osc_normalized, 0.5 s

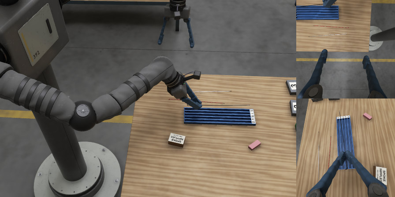R 673 127 80, 53 20 -83, 37 -93 2, 0. L 508 338 191, 6 -24 -97, -99 -15 -3, 124. Camera 860 -740 1113, -28 60 -75, 92 38 -4

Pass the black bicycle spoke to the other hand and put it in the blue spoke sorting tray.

[0.007, 0.007, -0.039, 0.006, 0.012, -0.037, 1.00, 0.000, 0.000, 0.000, 0.000, 0.000, 0.000, -1.00]
